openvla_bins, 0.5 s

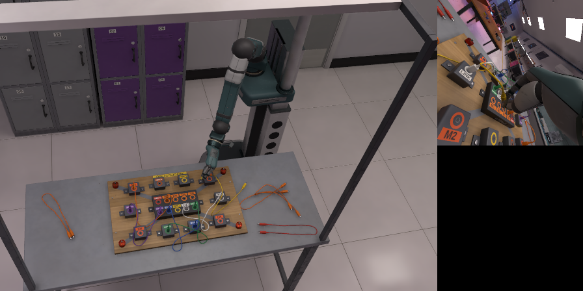R -67 137 2122, -46 77 45, 3 52 -86, 0, tips 14 37 125, 17 56 126, 7 45 63. Base. Camera 1846, 10 -63 -77

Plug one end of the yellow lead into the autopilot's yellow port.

148 118 152 144 61 134 0 128 128 128 128 128 128 128 128 128 128 128 128
